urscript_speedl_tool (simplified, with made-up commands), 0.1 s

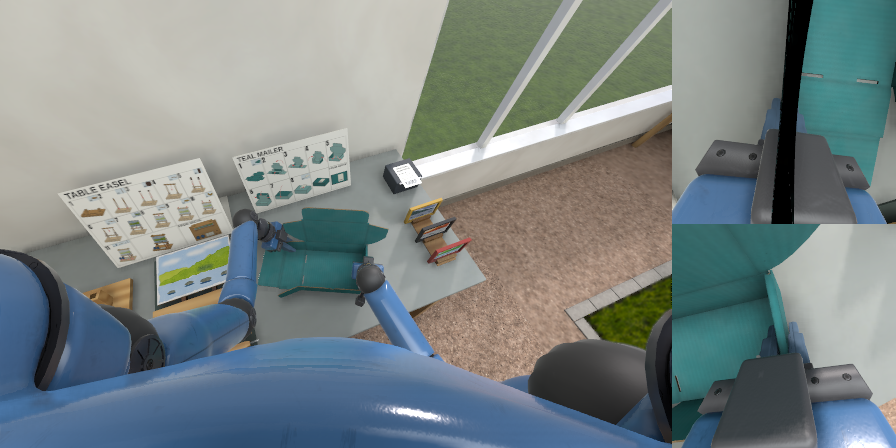R 103 850 326, 5 86 50, 99 0 -10, 16. L -166 867 410, 50 86 1, -12 8 -99, 12. Base. Camera 887, 0 86 51, 100 0 0

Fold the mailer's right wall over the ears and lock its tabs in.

right: speedl(in_tool([0.000, 0.000, 0.000, 0.00, 0.00, 0.00]), a=5)
right: rq_move(238)
left: speedl(in_tool([0.000, 0.000, 0.000, 0.00, 0.00, 0.00]), a=5)
left: rq_move(224)
set_base([0.000, 0.000, 0.00])
